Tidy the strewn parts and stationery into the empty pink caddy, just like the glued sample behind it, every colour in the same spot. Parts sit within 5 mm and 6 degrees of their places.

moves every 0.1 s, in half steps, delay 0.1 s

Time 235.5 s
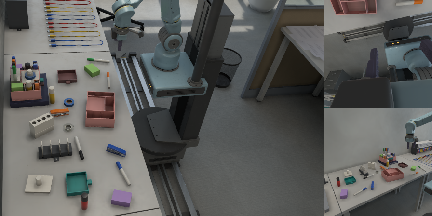C542 R488747612500600501470499595072e533669674

hold
B500502500
B500508500
B500517500
B500526500
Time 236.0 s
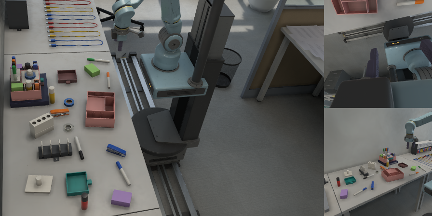C542 R489747608500600501470499595072e534669671

B500533500
B500540500
B500546500
B500553500
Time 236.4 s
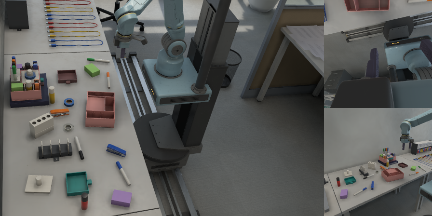C542 R494747592500600501470499595072e539669655

B501558500
B501562500
B500564500
B500566500
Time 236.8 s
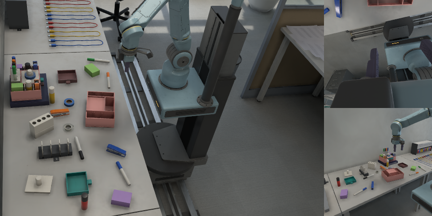C542 R502747567500600501470499595072e546669629

B500568500
B500568500
B500568500
B500565500
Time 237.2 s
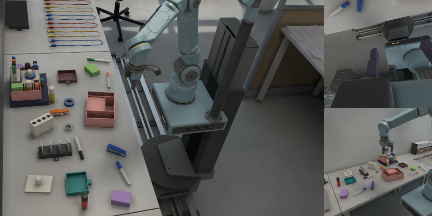C542 R511747538500600501470499595072e555669601

B501561500
B501557500
B500554500
B500547500
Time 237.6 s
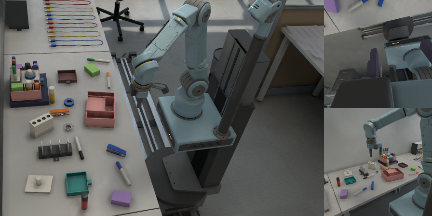C542 R518747513500600501470499595072e563669576

B500541500
B500533500
B500526500
B500518500
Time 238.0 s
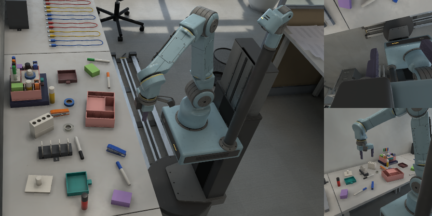C542 R523747499500600501470499595072e567669562

B500510500
hold
hold
hold
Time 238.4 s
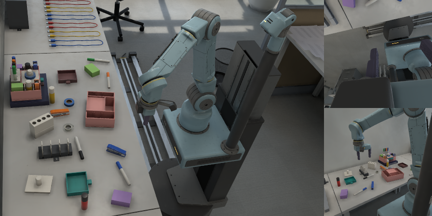C542 R523747497500600501470499595072e568669559

hold
hold
R497508495500488500500
R491520489499472498500
R485536483500454496500
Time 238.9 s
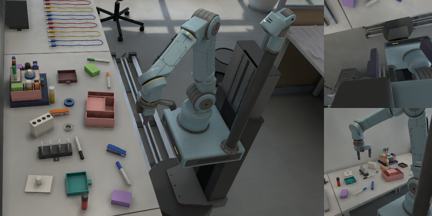C542 R523748497500600501467499594072e567669559

R480548479500442496500
R478554476497436495500
R478556476497434495500
R478556476497434495500
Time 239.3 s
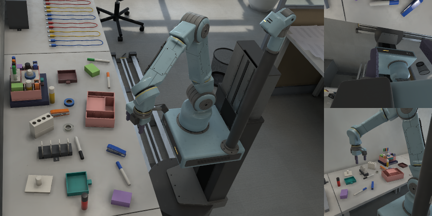C542 R519759491504600500427503568072e553674554

R478556476495434496500
R479556478493434497500
R481556477495434496500
R481556477495434496500
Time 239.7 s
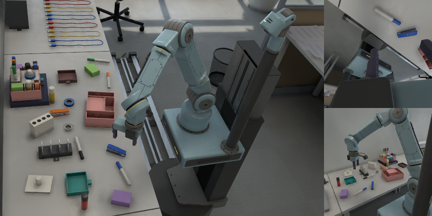C542 R515770487507600500405507531072e542679551

R482556478492436495500e434546489
R480554479491436496500e435550494
R479556478491434496500
R482556478491434496500
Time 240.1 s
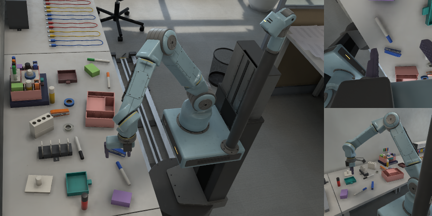C542 R510784481512599499404511474072e525693548

R485556479491436496500
R483556480491436496500
R483558480491436496500
R485560479488434496500
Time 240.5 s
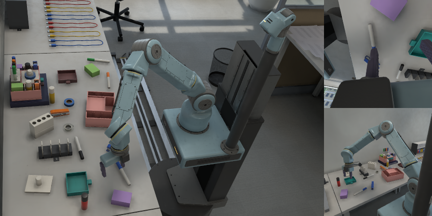C542 R506796477515599499429511431072e514705544

R486558478488434496500
R488558481488436496500
R489556483486440497500
R494542490489452497500
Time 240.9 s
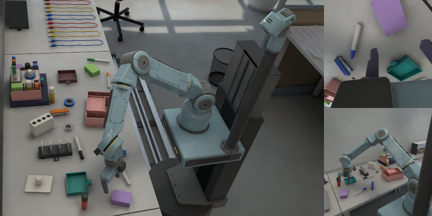C542 R504809472519598499470505405072e505718541

R499526494492468498500
R501512497496484498500
hold
hold
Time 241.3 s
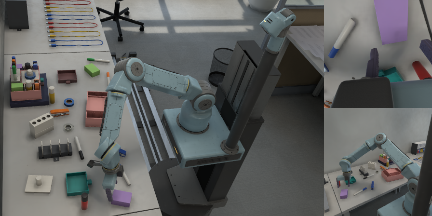C542 R503814471521598498491500400072e503722541

hold
R504524495501500502500
R508548490
R510554489
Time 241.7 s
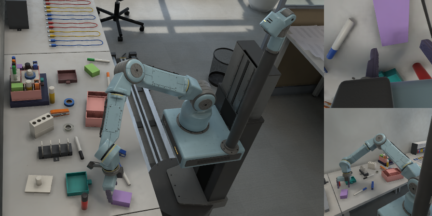C542 R504817470520598499491501400072e503723540

R507546493e488534489
R506532494
R502518496
hold
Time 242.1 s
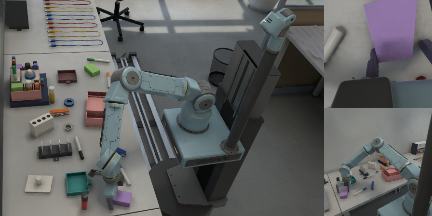C542 R505826469521598499490501400072e501730536

hold
hold
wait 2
R500500500500500500460
R500500500500500500460
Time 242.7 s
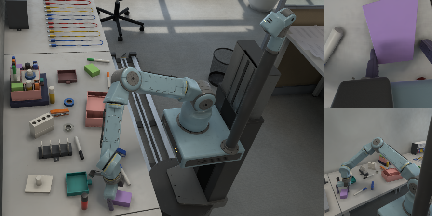C542 R505826469520598499490501400072e501730536

R500500500500500500460
R500500500500500500460
R500500500500500500490
R500500500500500500490
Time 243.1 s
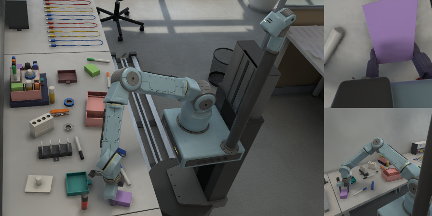C542 R505826469520598499490501400050e501730536

R500500500500500500490
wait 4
R500486500
R499472503503502501500
R497460521515512505500
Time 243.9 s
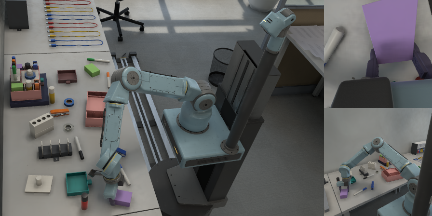C542 R505824469520598499490501401050e502728537

R494456546529522508500
R490450575539530513500
R487452593545532515500
R486454603545534519500
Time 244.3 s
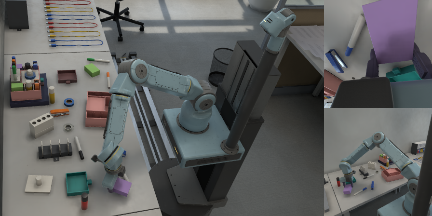C542 R503814483513597522469525408050e509715536

R485456608544534522500
R485458608543532523500e533454508
R485460608544530525500e530460507
R483462609543528527500
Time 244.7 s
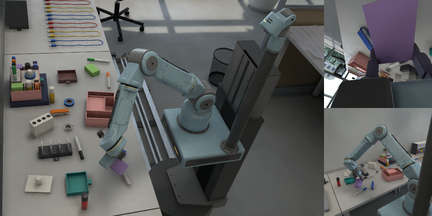C542 R499805507506587549443543430050e517704538

R485464608541528531500
R485466608540526534500
R483466609541524536500
R483466609540522538500
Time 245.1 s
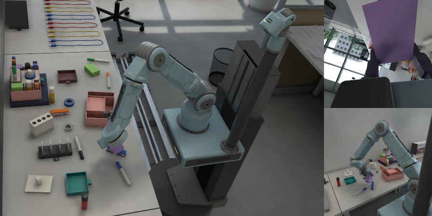C542 R496797530499569572420543457050e523698538

R484468611540520541500e510490501
R485472608538518542500
R483476609538516542500
R484480607539514544500
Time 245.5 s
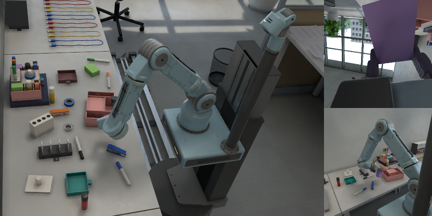C542 R493791554492544589405524480050e524697538

R487488596536510543500
R490500567529506536500
R494508536520502525500
R499508513510500513500
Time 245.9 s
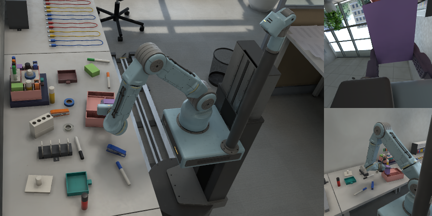C542 R491790569489522597401501488050e520702535

R499504503
hold
hold
hold
R503510501e490508504
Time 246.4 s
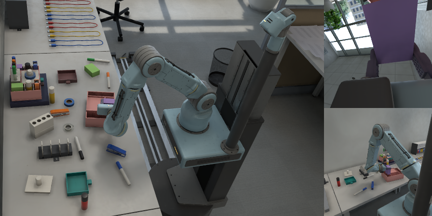C542 R491790570488521597401500488050e520703534

R504520502502502499500e483516503
R502532503
R501542502
R500546500
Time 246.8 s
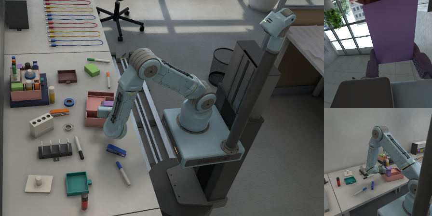C542 R491796570489520597401501489050e517706535

R500546500
R500546500
R500544500
R500532500
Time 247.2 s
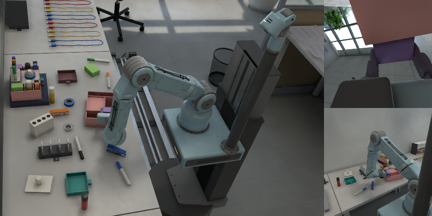C542 R491806570489520597401501489050e512715532

R500520500
R500508500
hold
hold
R500504500500500500510
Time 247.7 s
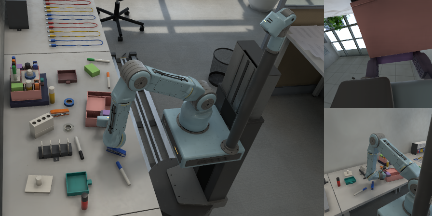C542 R491809570489520597401501489050e509719531

R500504500500500500506
hold
hold
hold
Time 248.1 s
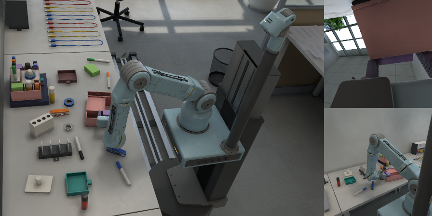C542 R491810570489520597401500489060e509719531

hold
hold
hold
R503476498
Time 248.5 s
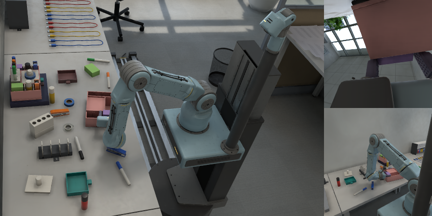C542 R491810570489520597401501489056e509719531

R501454494497500502500
R491454482485502514500
R474466469471506525500e523444540
R455472455462508533500e520448547
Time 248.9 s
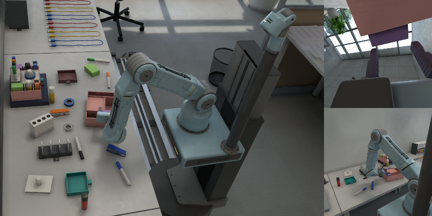C542 R489801566489530595401489491056e514708536

R442476444457510536500e516458542
R433480434454512536500
R430484433453516534500
R430486433455518533500
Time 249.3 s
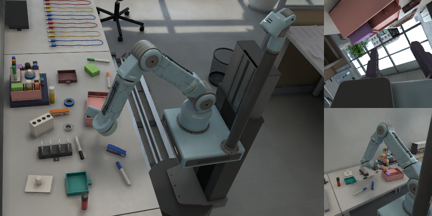C542 R475797553486557581408463509056e517701544

R429488431454520531500
R429490431452522530500
R430494433453524527500e479512527
R429496431454526524500e474520526
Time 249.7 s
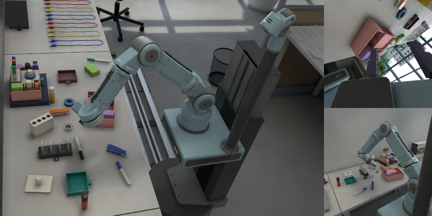C542 R459794537482578560422452540056e515702549

R427496432453526522500
R425496429452528521500
R428498430452530518500
R428502430450532515500
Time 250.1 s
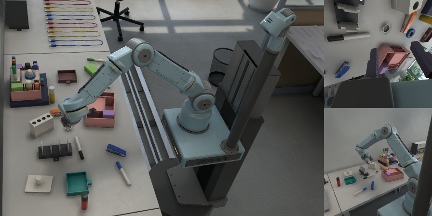C542 R445793524479591537438459567056e510706552

R427504432449532513500
R428510434450532510500
R436516439452530506500e461562513
R453520459462524503500
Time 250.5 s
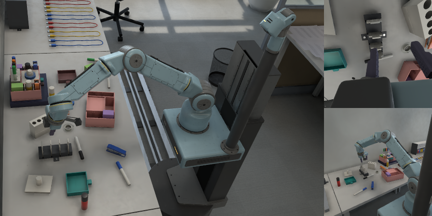C542 R429794509476597507461484591056e503716553

R474520481472518501500
R492512491
R496506498496502500500
hold
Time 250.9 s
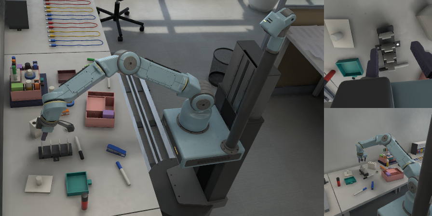C542 R424797505475597493471500596056e498724556

hold
hold
hold
R496524505500500500486
R490548506
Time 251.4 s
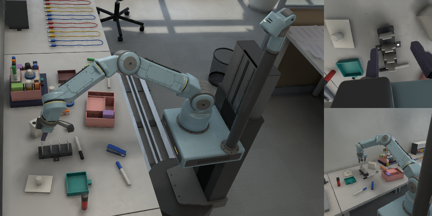C542 R424797505475597493471500596056e498724556

R487558506
R490548504501500502500
R492532503
R495518503
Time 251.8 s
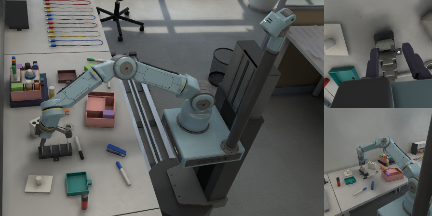C542 R422809506475597493471499596042e495731556

hold
hold
R500500500
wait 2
R500500500500500500460
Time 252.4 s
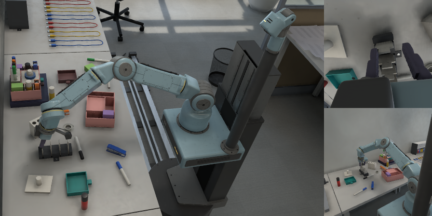C542 R421810507475597493471499596042e495731556

R500500500500500500460
R500500500500500500460
hold
hold
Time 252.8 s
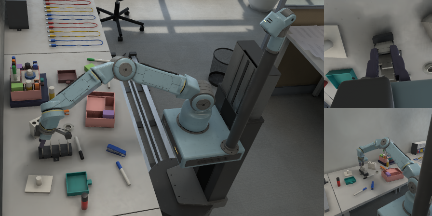C542 R421810507475597493471499596021e495731556

hold
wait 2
R500486500
R500470500
R500454500
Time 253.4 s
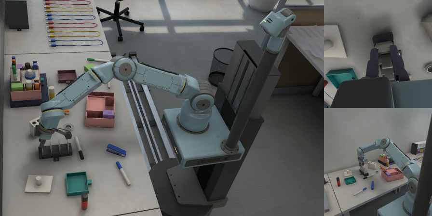C542 R421808507475597493471499596021e496730556

R502446503
R513432513500502500500
R526422531500504500500e524438535
R544420555500506500500
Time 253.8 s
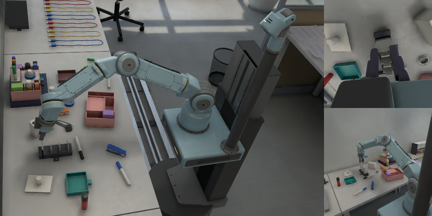C542 R422797508475597494472499596021e498724557

R561430575500508500500
R573442587500508500500
R577456593501506497500
R580472598501506497500
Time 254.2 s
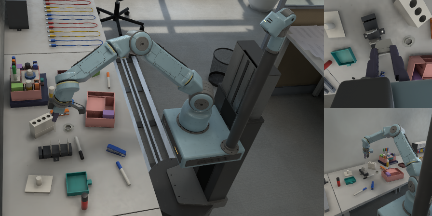C542 R435781523473596495477499597021e509704571

R583484599502508499500e573434568
R582500602500508500500
R580514598499508498500
R575536590501508497500
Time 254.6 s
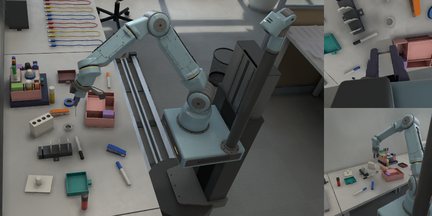C542 R453778544474596496482499598021e526689586

R566554579502508499500
R543556553
R520546525500504500500
R507528507
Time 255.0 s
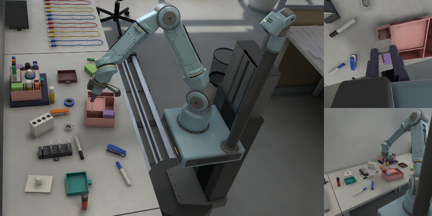C542 R467788561474597498488499599021e533685591

hold
R500500500
hold
hold
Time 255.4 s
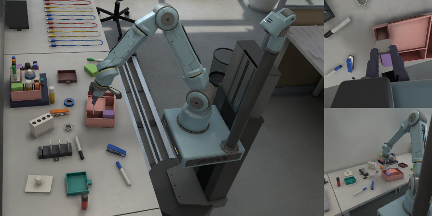C542 R468791562474597498488499599021e533685591

hold
R500508500
R500518500497500499500
R499522498
R500522500500500500500
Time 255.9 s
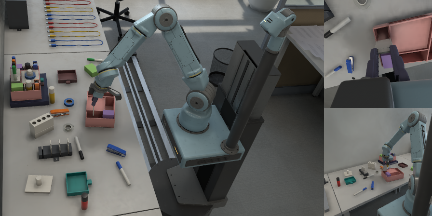C542 R468794562475597497488500599021e531686591

R500534500e479516497
R500552500
R500562500
R500556500
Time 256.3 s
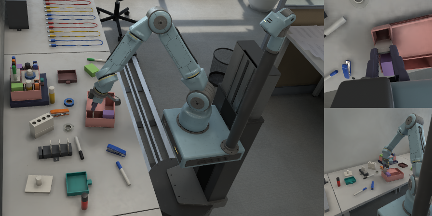C542 R468804561475597497488500599021e524691589

R501538502
R501522502
R500508500
R500502500
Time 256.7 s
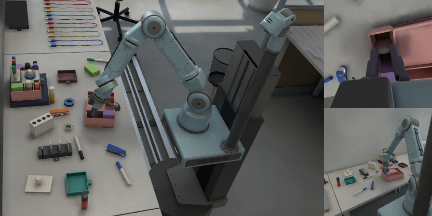C542 R468810561474597497488500599021e521693586

hold
hold
R500502500500500500510
R500502500500500500506
hold
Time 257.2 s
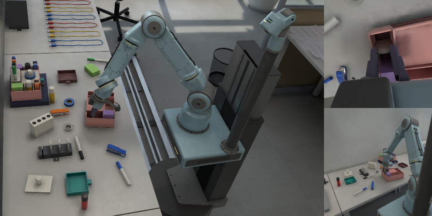C542 R468810561474597497488500599027e521693585

hold
hold
hold
R500488500500500500515
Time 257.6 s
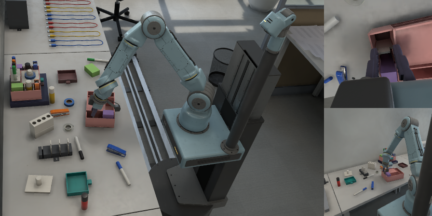C542 R468810561474597497488500599027e521693585

R499474494
R490458473502496496500
R477452448502494492500
R465456425501492487500
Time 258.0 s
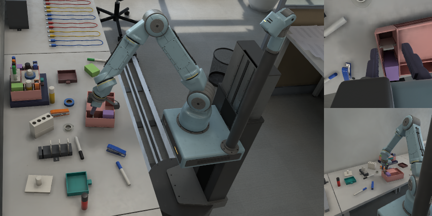C542 R465802556477597498486499599041e523691587

R456464410503492486500
R448470401503490486500
R445476397501490487500e449548452
R446484399501492487500e447554446
